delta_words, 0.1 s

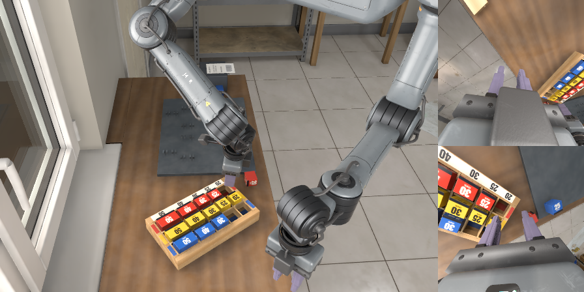R 46 843 829, -5 97 25, 17 -24 96, 46. L 149 741 439, 0 100 0, -78 0 63, 30. Base. Camera 946, 1 66 75, 100 -1 0

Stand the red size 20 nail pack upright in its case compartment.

R right 12 up 1 away 8 tipaway 3 ccw 17 tipright 5 L right 0 B500500500
